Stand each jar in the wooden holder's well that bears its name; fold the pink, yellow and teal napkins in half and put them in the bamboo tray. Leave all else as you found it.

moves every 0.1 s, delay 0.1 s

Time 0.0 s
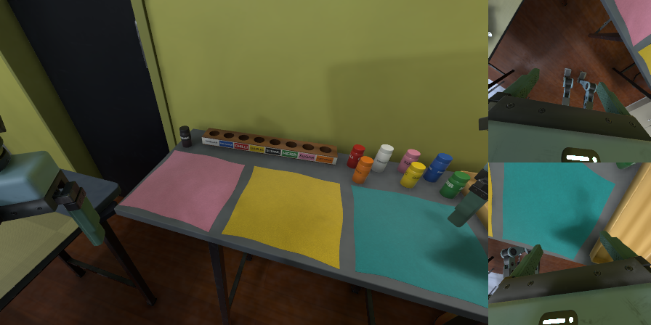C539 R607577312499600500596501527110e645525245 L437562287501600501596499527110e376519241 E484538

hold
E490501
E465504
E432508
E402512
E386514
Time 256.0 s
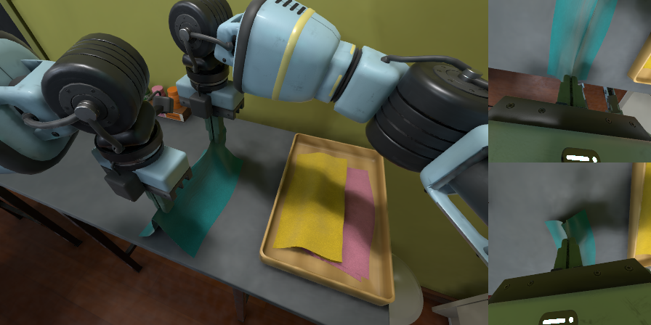C549 R485575337500600500591500459002e551534300 L467577297500600500592500460002e393536283 E497549

R504487507500499500500 L505486506e504480501
R505489510500498500500 L507489509500498500500e508484503
R506491513500498500500 L509492512500498500500
R507494515500498500500 L510493513500498500500
R507494516500498500500 L510493514500498500500
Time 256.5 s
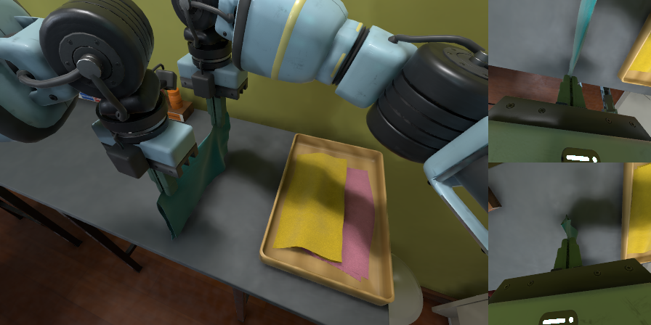C549 R487568342500600500592500461002e549530299 L470570301499600500593500462002e396528284 E497549

R507495515500498500500 L510494513500498500500
R506496512500498500500 L508496511501498500500
R505497509 L506497508
R502498505501499500500 L503498505500499500500
hold
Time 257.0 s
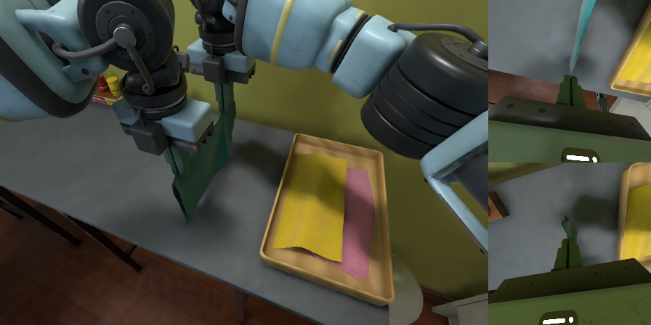C549 R490565348499600499593500464002e546527299 L474567308499600500594501465002e402526287 E497549

hold
hold
hold
hold
hold
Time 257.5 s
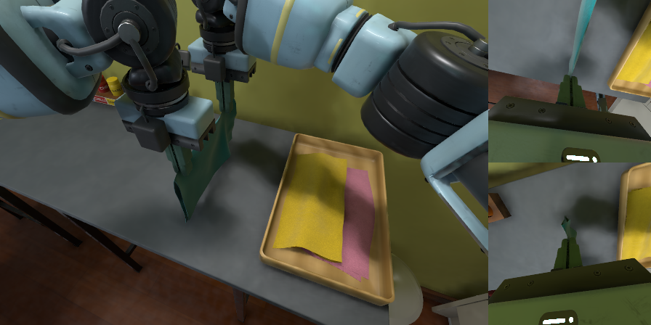C549 R490565349500600500594500465002e546527299 L475567308499600500594501466002e403526287 E497549

hold
hold
hold
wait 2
B499497500
B498491500
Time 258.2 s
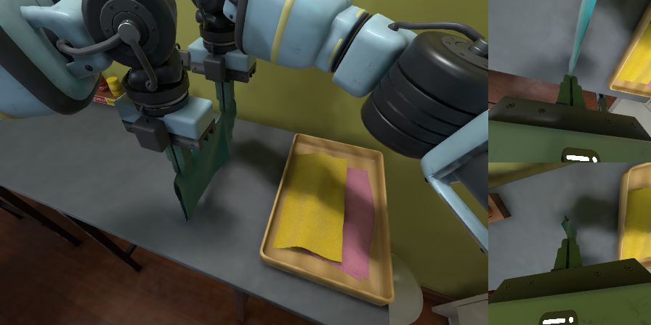C549 R490565349500600500594500465002e546527299 L475567308499600500594501466002e403526287 E497549

B497483500
B495476500
B494471500
B493468500
B493467500
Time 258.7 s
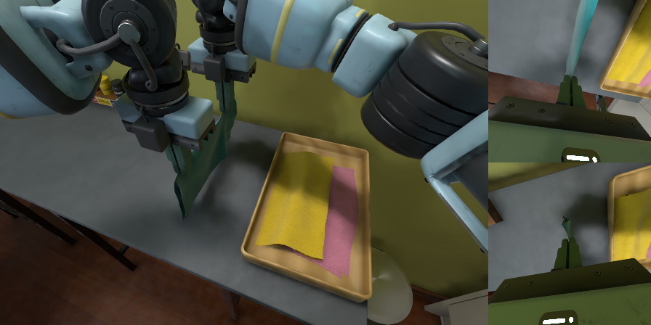C549 R490565349500600500594500465002e546527299 L475567308499600500594501466002e403526287 E497549

B494468500
B494470499
B495475499
B496482500
B498489501
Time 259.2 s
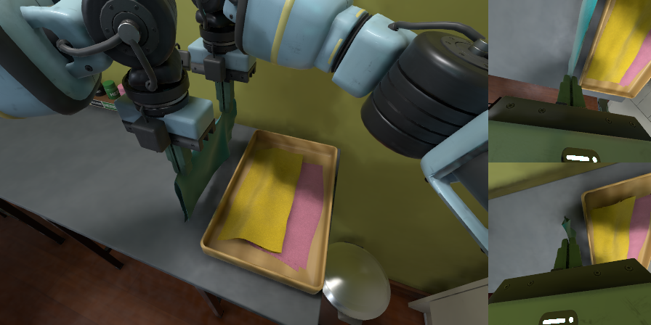C549 R490565349499600500594501465002e546527299 L474567308499600500594501466002e402526287 E497549

hold
hold
hold
hold
hold
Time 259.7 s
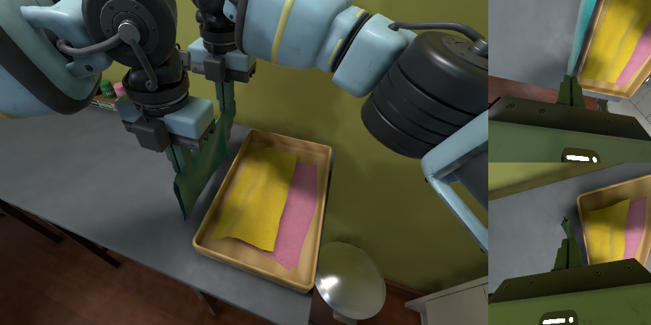C549 R490565349500600500594500465002e547527299 L475567308499600500594501466002e403526287 E497549

hold
hold
hold
R504501498 L505501498
R509503496 L509503496
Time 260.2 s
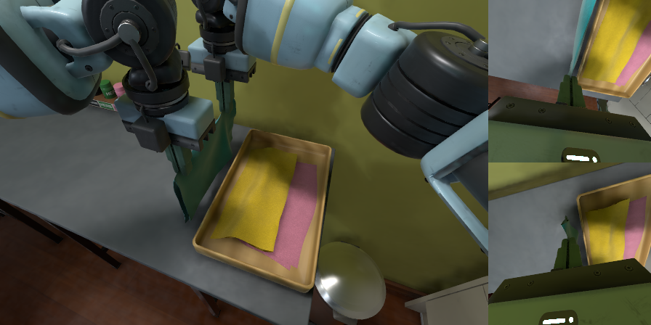C549 R490565349500600500594500465002e547527299 L475567308499600500594501466002e403526287 E497549

R512504495 L512505495
R513504495 L513505495
R512503495 L514504495
R513503495 L513503495500500499500
R513502494 L513502495
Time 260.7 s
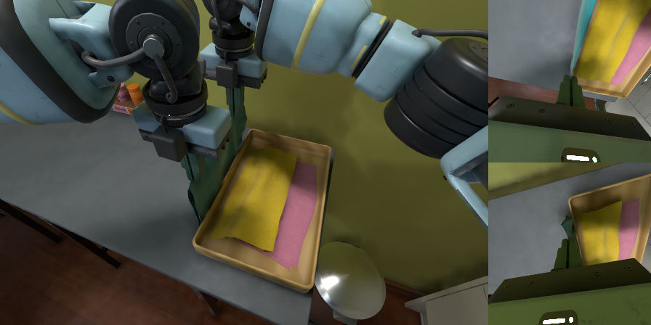C549 R496567347500600500594500465002e556529300 L481569306499600500594501466002e407527289 E497549

R514501494 L514501495
R514500494 L514501494
R514501495 L513501494
R512501495 L512500495
R509501496 L510500496
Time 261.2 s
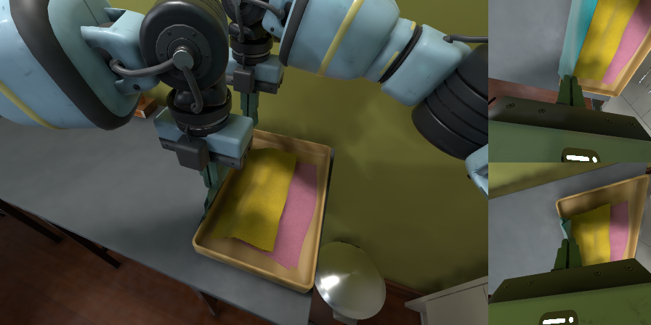C549 R503568344500600500594501465002e565531301 L488570303500600500594500466002e413527291 E497549

R505500498 L505500498
hold
R500500500500500499500
L500500500
hold
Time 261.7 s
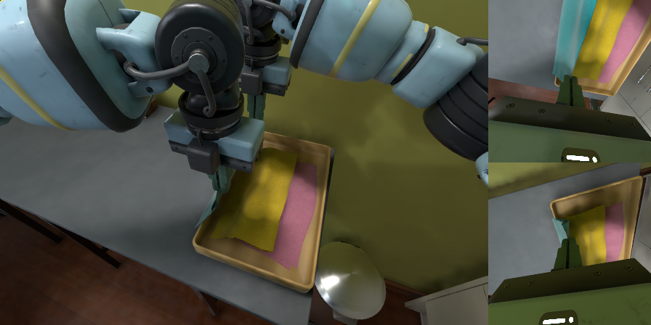C549 R506568342500600500594500465002e568531300 L491570302500600500594500466002e416527292 E497549

hold
R504500499500499501500 L504501499500501501500
R508501497501499502500 L508501497500501502500
R511502496501500503500 L511502496501500502500
R511502496 L511502495501500502500
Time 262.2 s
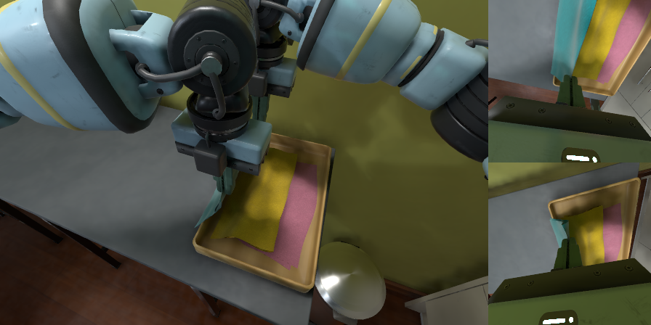C549 R508568342499600501594502466002e571532300 L493570301498600500594501465002e418527292 E497549

R510503496500500502500 L510503496501500503500
R510504496501500503500 L510504496
R511505496501500503500 L510505496501500502500
R511505496501500502500 L510505496501500502500
R509505497501500502500 L510506496501500503500
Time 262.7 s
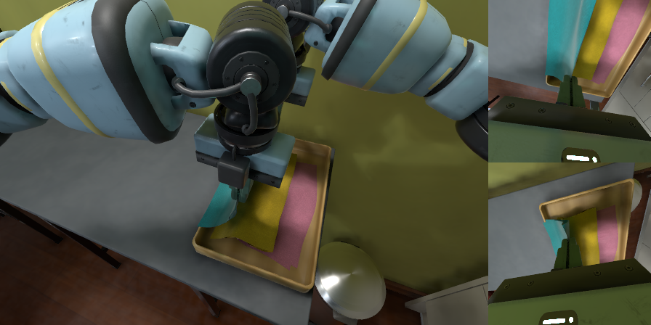C549 R514570339494600502594506466002e580534299 L498572299494600502593506465002e425526294 E497549

R509506497501500503500 L509507496501500503500
R509507496 L509507497501500502500
R509508496500500502500 L508507497501500502500
R507508497501500503500 L508508496501500502500
R508508497501500503500 L508508497501500502500
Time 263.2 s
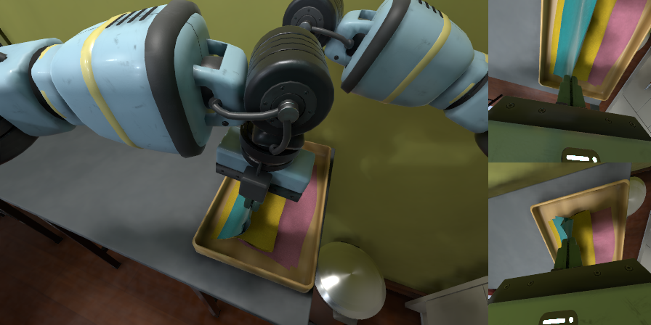C549 R518574338490599504593511466002e588538297 L503576297490599504593511465002e432526295 E497549

R508509497501500502500 L508509497501500502500
R508509497501500502500 L507509497501500503500
R507509497501500502500 L507509497
R507509497500500502500 L508509497501500502500
R507509497500500502500 L508509497501500502500
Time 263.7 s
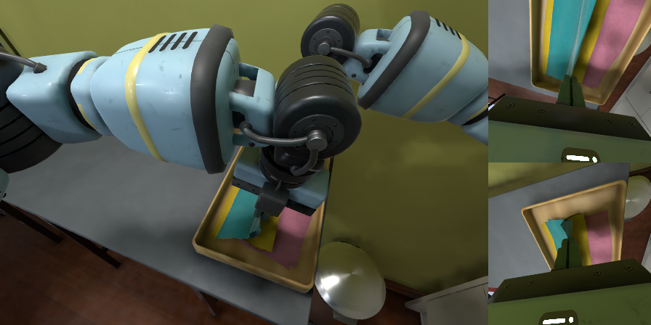C549 R522579336485599506593516466002e595541294 L507581295486599505593515465002e438528295 E497549

R508509497501500503500 L507509497501500502500
R508510497 L507509497501500502500
R507509497501500502500 L507509497501500502500
R507509497 L507509497
R507509497500500502500 L507510497500500502500
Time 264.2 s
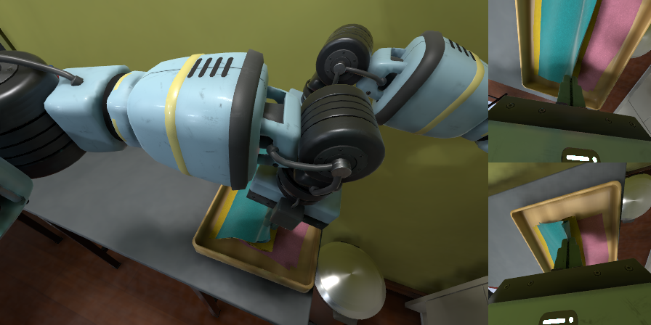C549 R526584334481598507592520466002e601545291 L511586293482598507592520466002e444530295 E497549

R507510497 L507510497
R507509498501500501500 L507509497501500501500e509501499
R507508498501500501500 L506508498501500501500e508500499
R505506498 L505506498
R503503499 L503503499
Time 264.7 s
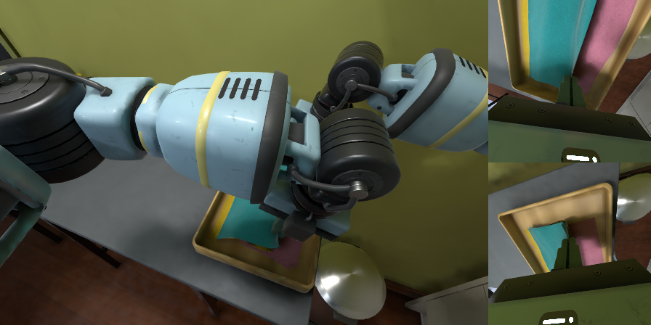C549 R530588333479597508591522466002e606548288 L515590292479597508591522466002e450531294 E497549

hold
hold
hold
R503500498500500500510 L503500498500500500510
R506500497 L506500497
R507500497 L508500497
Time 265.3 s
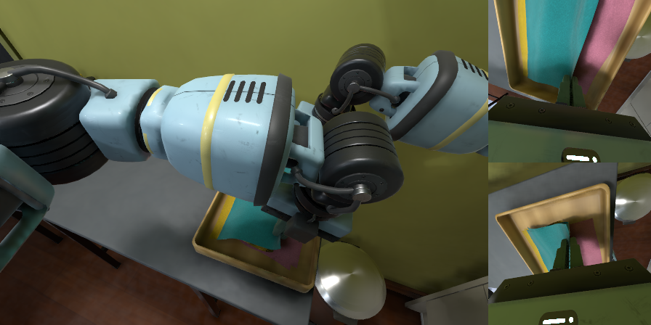C549 R531589332479597508591522466011e607548287 L516591291479598508591522466009e451531294 E497549

R506500498 L507499498
R506499498 L506498498
R506498498 L505497498
R505495498 L505495498
R503491499500500500503 L504492498500500500503
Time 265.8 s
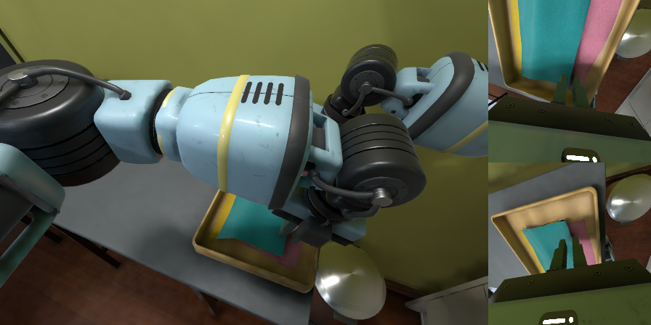C549 R534588331479597508591522466012e610548285 L519590290479597508591522466012e455531293 E497549

R502486499 L502487499e503486498
R502482500500500500513 L501483499500500500513e502476497
R501477500e501494500 L500478499e501476496
R500475500500500500511e499487502 L500475500500500500511e500481497
R500474500 L500473500e500480496
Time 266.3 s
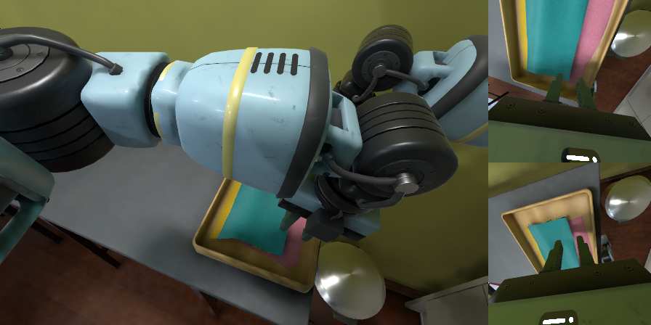C549 R536580331479597508591523466028e610545286 L520583290479597508591522466028e456523292 E497549

R500474501500500500505 L500475500500500500505e500482496
R500480500 L500479500e499491498
R499484500 L500485500e501497499
R499492500 L500492500e502501500
R500498500
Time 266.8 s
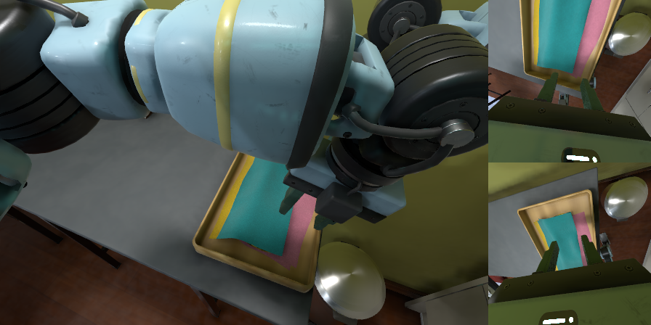C549 R535568331479597508591523467044e609539287 L520571290479598508591522466044e455516291 E497549

hold
hold
hold
R503499496500499500504 L494499501500500500504e494492499
R506497490500498499510 L487498501499499499510e486486499
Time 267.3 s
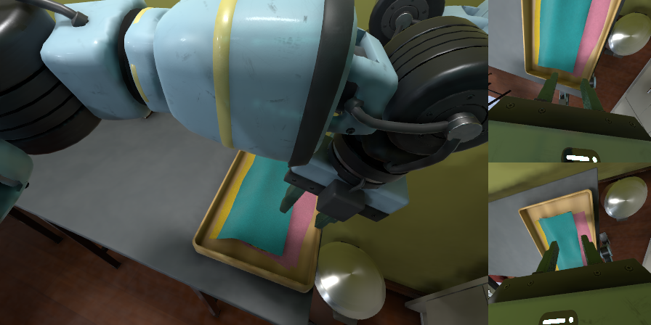C549 R535568331479597508591523466044e609539287 L520570290479597508591522466044e456517291 E497549

R510495484499498498500 L480496501499498498500e475488501
R513494479499497497520 L474495501499498497510e470492502
R517494473499496496500 L468493502499498497500e462498503
R519493469499496496529 L463492502499497496511e455501502
R521491466498495495500 L459492502499497495500e450501499
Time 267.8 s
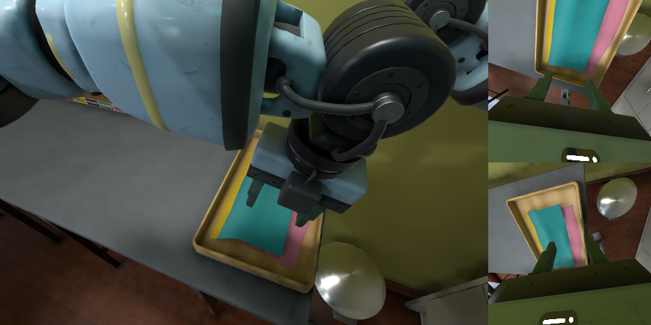C549 R541566321483598506594518471061e615537282 L509568290483598506593518468064e442512291 E497549

R522491465498495495511 L457492502498496496511e448499495
R523491465498495495500 L456491502498496496500
R523491465499495495510 L457491502498497496509
R522491466499495495500 L458492502499497496500
R519492469498495496507 L462493502499497496508
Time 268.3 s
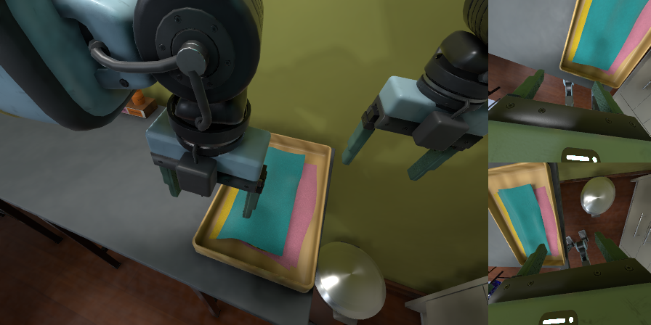C549 R553561303491600503597509479096e625534273 L486563291491600503596509474095e414513288 E497549

R517493472498496496500 L467493502499497497500
R516494476498497497505 L471494501498498497504e469501484
R513494480499497497500 L476495501499498497500e473501485
R511495483499497497500 L479496501499498498503
R508497487499498498500 L484497501499499499500
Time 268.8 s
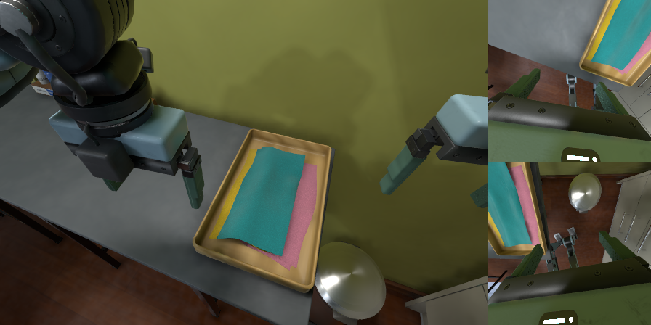C549 R562558288498600501599502486108e631532265 L469560292498600501598502478107e394515280 E497549

R506498491499499499500 L489498501
L495499500
R501499499 L498500500
R500500500
hold
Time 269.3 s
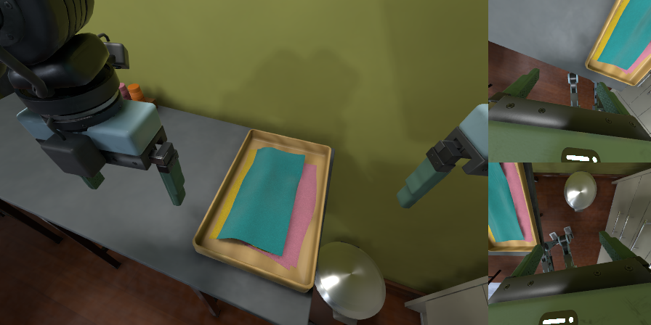C549 R565557284500600500599500488108e633532262 L463559292499600500598501479110e390517278 E497549

hold
hold
hold
hold
hold
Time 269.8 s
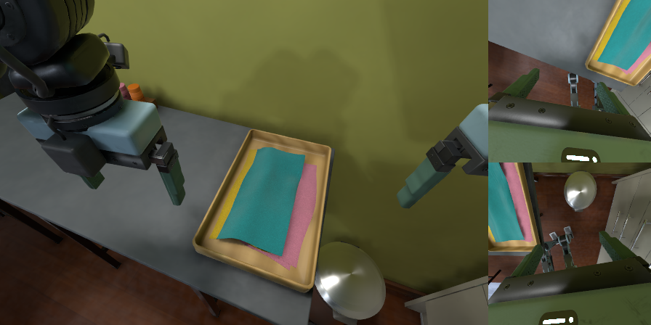C549 R565557284500600500599500488108e633532262 L463559293499600500598501479110e390517278 E497549

hold
hold
hold
hold
hold
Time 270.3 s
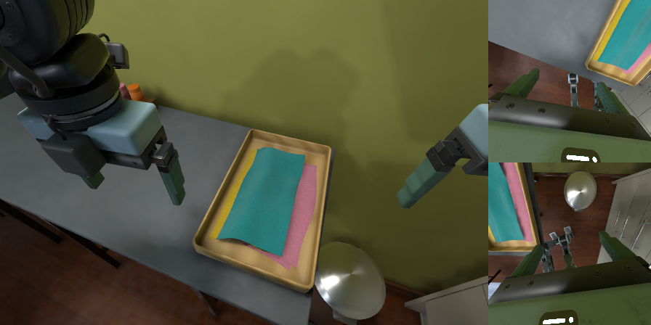C549 R565557284500600500599500488108e633532262 L463559293499600500598501479110e390517278 E497549

done
